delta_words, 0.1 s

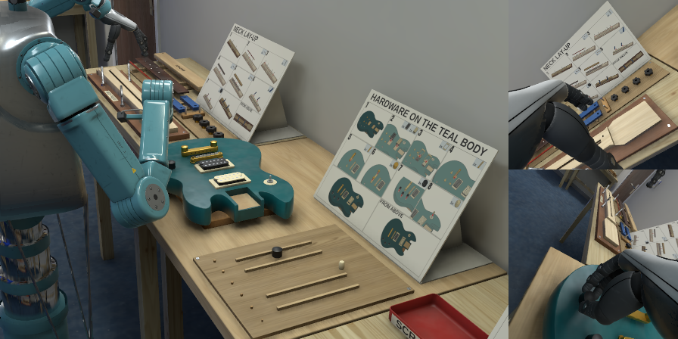R -237 678 1574, 1 100 1, -12 -1 99, 11, tips 15 33 124, 24 59 124, 5 60 125. L -365 515 1928, 0 100 0, -85 0 -53, 96, tips 15 12 123, 21 -106 124, 4 -106 125. Base. Camera 1612, 1 41 91, 100 -1 0

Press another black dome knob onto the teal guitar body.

R up 4 tipaway 0 close 11t503524491i497489496m500488495 L up 1 B500500500
